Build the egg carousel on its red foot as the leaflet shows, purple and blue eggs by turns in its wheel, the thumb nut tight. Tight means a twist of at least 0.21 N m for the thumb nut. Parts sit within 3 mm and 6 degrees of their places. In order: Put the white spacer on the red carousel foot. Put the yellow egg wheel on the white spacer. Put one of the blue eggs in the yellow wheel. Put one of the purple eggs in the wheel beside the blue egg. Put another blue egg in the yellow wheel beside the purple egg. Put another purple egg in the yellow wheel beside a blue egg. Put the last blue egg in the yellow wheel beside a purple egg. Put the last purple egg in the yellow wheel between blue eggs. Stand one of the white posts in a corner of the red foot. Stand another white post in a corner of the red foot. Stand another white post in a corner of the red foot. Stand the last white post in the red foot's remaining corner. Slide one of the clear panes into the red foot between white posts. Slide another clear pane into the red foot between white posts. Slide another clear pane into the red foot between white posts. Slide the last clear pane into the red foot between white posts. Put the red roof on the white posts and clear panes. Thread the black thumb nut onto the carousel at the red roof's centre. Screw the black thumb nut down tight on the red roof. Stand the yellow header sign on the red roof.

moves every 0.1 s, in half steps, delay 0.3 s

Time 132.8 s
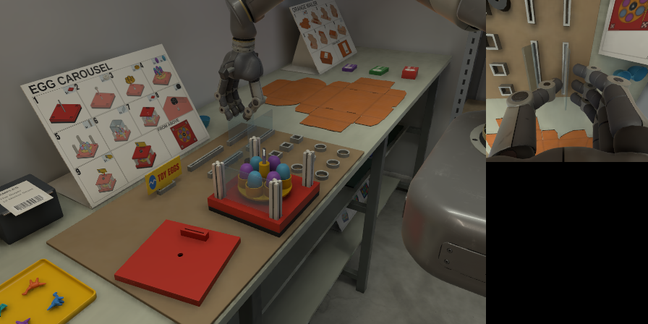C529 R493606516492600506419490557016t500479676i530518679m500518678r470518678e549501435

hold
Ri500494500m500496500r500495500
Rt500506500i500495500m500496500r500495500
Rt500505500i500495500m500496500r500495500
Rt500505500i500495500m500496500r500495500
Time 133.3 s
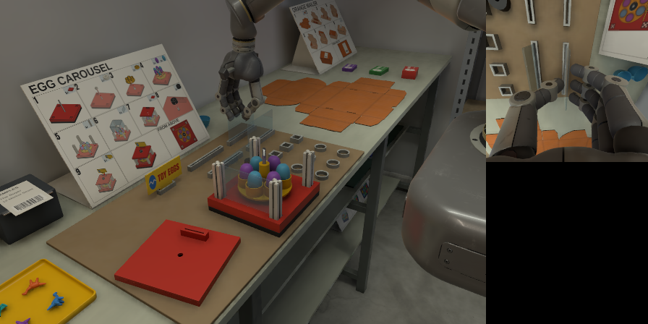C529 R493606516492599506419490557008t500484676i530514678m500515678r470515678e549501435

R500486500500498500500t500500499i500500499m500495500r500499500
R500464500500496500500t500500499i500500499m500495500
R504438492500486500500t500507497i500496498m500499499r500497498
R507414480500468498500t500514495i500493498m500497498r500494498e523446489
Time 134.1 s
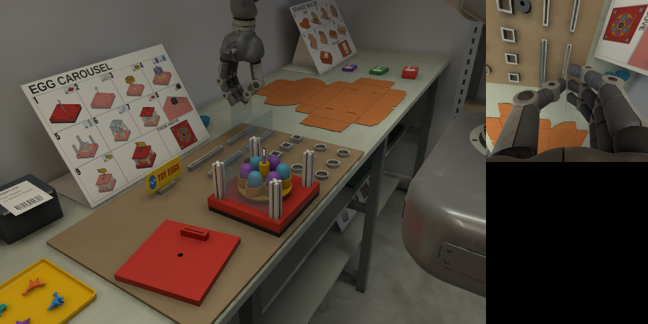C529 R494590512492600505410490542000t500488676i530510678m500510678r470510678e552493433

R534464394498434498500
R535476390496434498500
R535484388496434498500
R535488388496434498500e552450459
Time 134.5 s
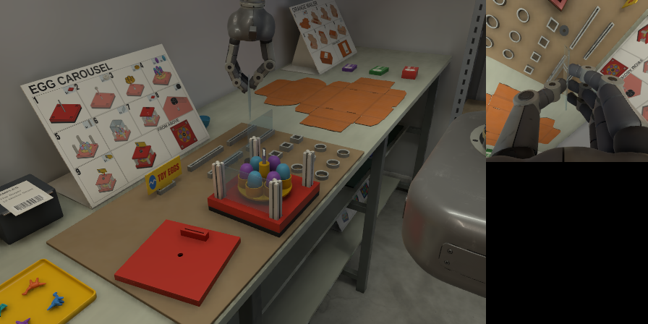C529 R500577493492600502400492498000t500489676i530509678m500510678r470510678e563472424

R535490388496436500500
R535490390496440500500
R532494398496448500500
R525502412496458500500
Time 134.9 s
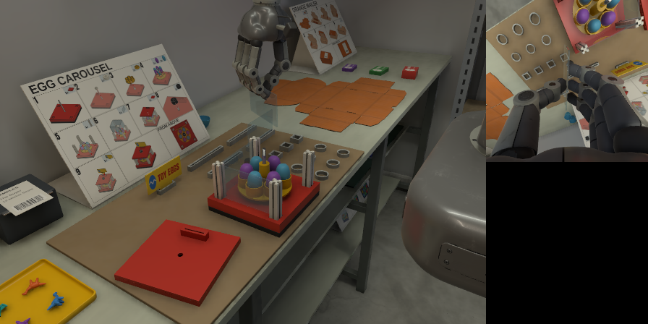C529 R507573468493600497413493450000t500489676i530509678m500510678r470510678e575458414

R518512437496470502500
R510522465498480502500
R505522488498488500500
hold
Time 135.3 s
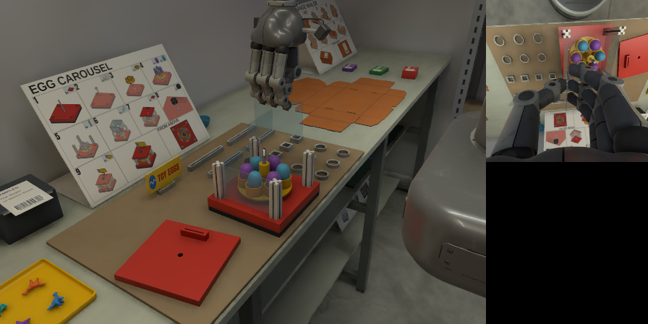C529 R514573448494600494437492423000t500489676i530509678m500510678r470510678e583449403

hold
R500498498
hold
hold
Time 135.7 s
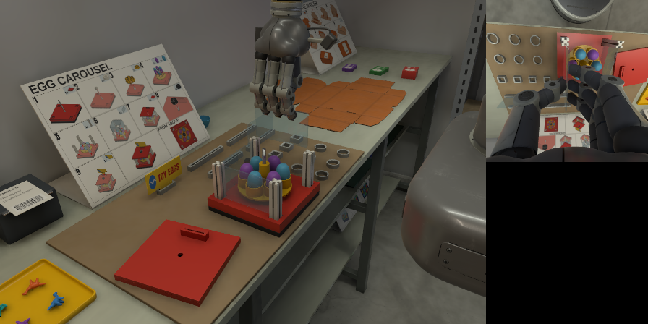C529 R515576445494600493443491419000t500489676i530509678m500510678r470510678e584449403

R500502498498502502500
R502510498
R502520500
R500536500
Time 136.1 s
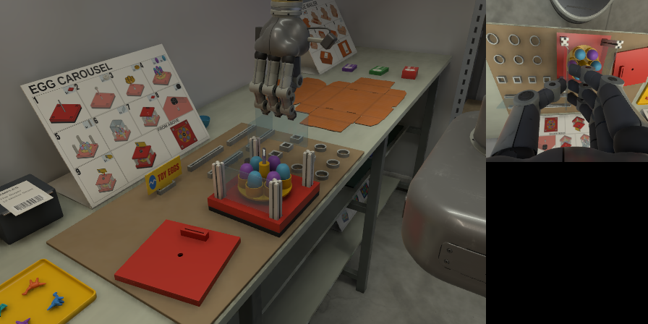C529 R515576445494600492443490419000t500489676i530509678m500510678r470510678e584449403

R500552500
R500564500
R500568500
R500560498t500514494i500491497r500491497e494530532
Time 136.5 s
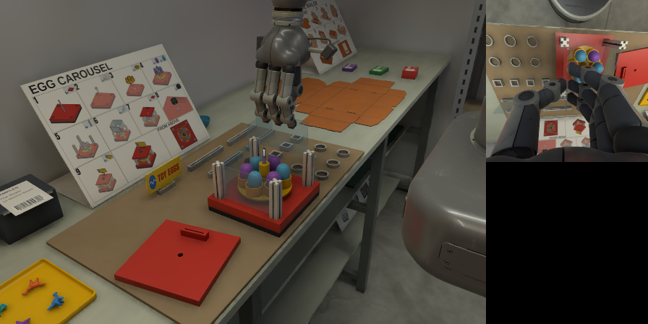C529 R515582444493599492442489419000t500489676i530509678m500510678r470510678e584451406

R500542498
R502524500
hold
hold
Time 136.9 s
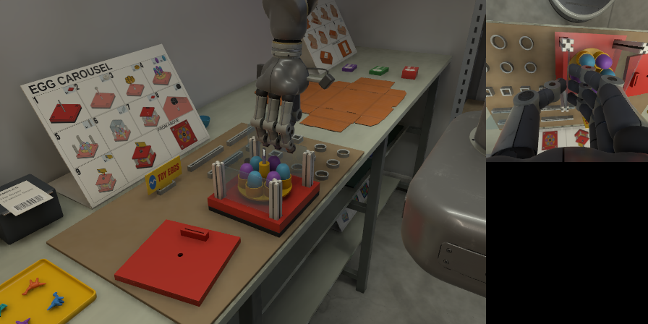C529 R515596444493599491442489419000t500489676i530509678m500510678r470510678e581458414

hold
Rt500511495i500493497m500496498r500494497
Rt500504498i500498499m500499499r500498499
Rt500499500i500501500m500501500r500501500
Rt500498500i500502500m500502500r500502500
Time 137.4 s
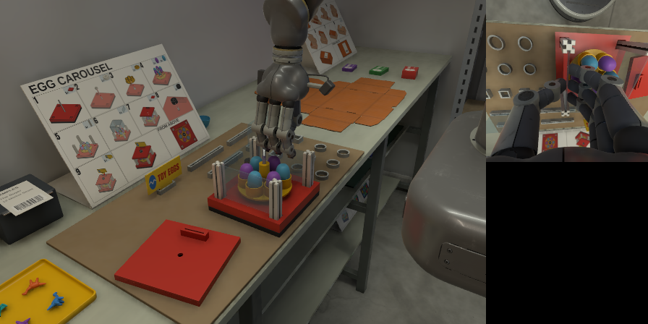C529 R515598444493599492442489419000t500488676i530509678m500510678r470510678e581460416

Rt500497500i500503500m500503500r500503500
Rt500496500i500504500m500504500r500504500
Rt500495500i500505500m500504500r500505500
hold
Rr500502500
hold
R500496500
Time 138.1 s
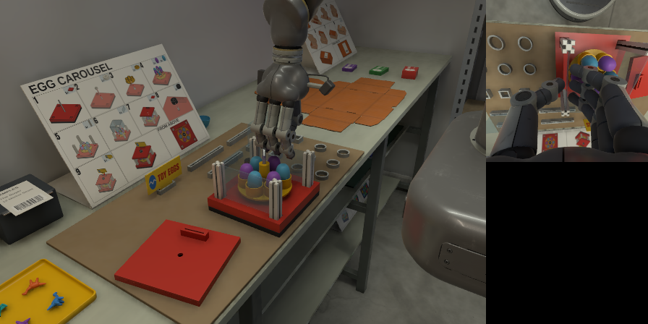C529 R515598444493599492442489419008t500483676i530514678m500515678r470515678e581460416

R500472504500508500500
R499448512500520498500
R493444547502542498500
R487460583502562496500
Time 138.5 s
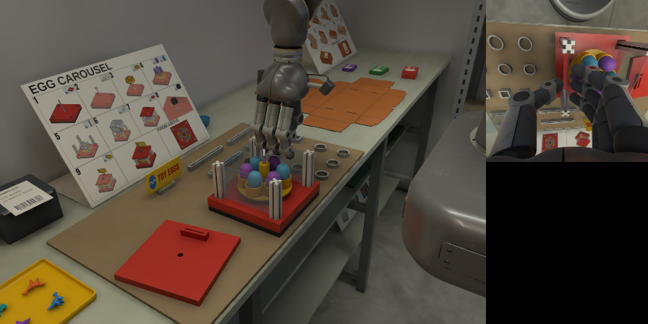C529 R515597444493599492442489419012t500481676i530516678m500516678r470517678e581460415

R486490601500572496500
R484514603500574498500
R486524599502574500500
R488526595502574500500
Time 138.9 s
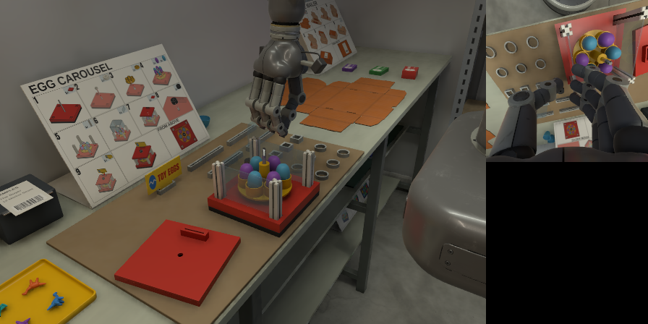C529 R513587454493600495420491440012t500481676i530516678m500516678r470517678e579456412

R488528591502570500500
R487526587504564500500e468544532
R489522577504556502500
R492520567504548502500
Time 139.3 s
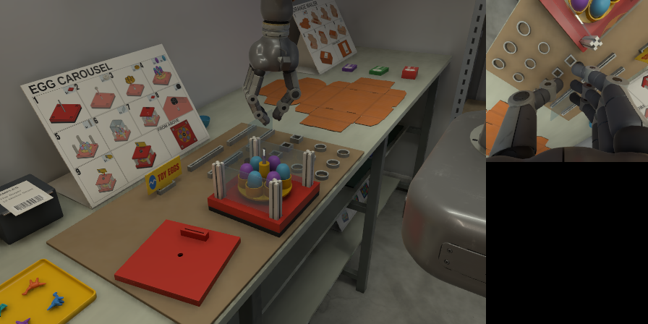C529 R510591476492600498401492493012t500481676i530516678m500516678r470517678e571464419

R492520563502542502500
R492518561502536502500
R493516553502528502500
R494512538502522502500
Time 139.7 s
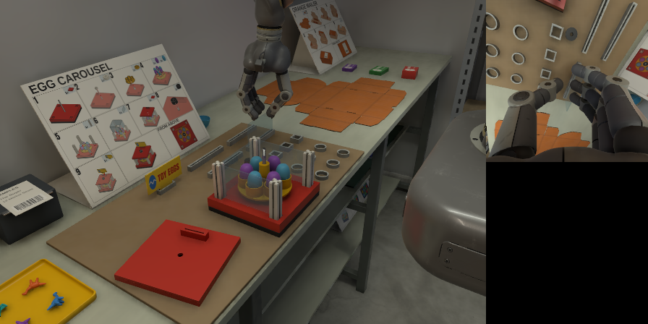C529 R508596494492600503407492536012t500481676i530516678m500516678r470517678e564474426

R495506520502512502500
hold
hold
hold
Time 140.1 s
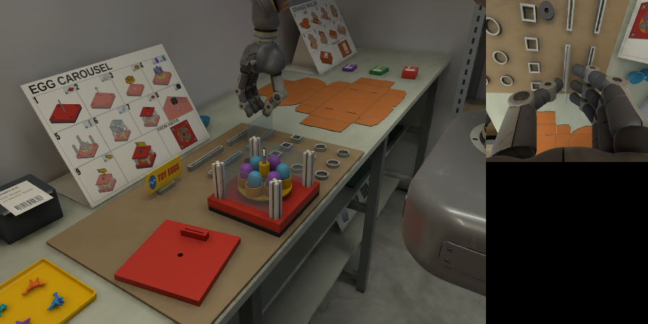C529 R506599505492600505418491556012t500481676i530516678m500516678r470517678e560483430

R502514500t500498500i500502500m500503501r500502500
R502528502
R500530502
R500524500m500501500
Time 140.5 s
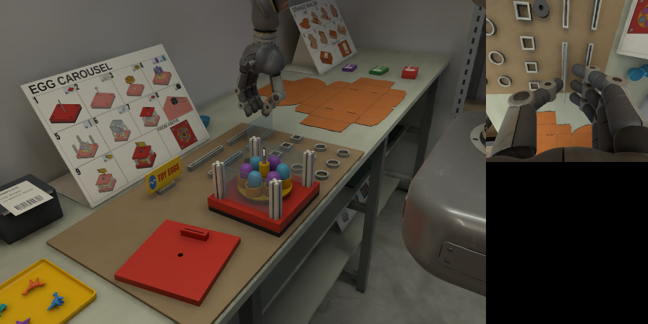C529 R506599506492599506419490557012t500481676i530516678m500516678r470517678e560483430

R500512498
hold
hold
Rt500506500i500494500m500494500r500494500
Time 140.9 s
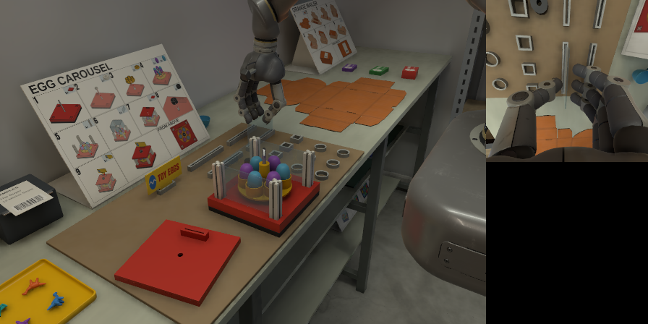C529 R506605506492599506419490557016t500479676i530518678m500519678r470518678e559486432

R500500500
Rt500506500i500494500m500494500r500494500
Rt500506500i500494500m500494500r500494500
Rt500506500i500494500m500494500r500494500
Rt500502499i500498499m500499499r500499499
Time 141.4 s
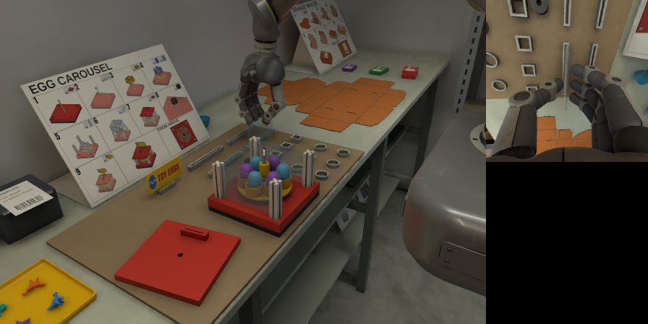C529 R506606506492599506419490557009t500483676i530514679m500515678r470515678e559486432

R500486500t500507497i500497498m500498498r500497498
R500462500t500512494i500495497m500495497r500495497
R502434492t500515493i500493497m500493497r500493497
R503414478r500493497
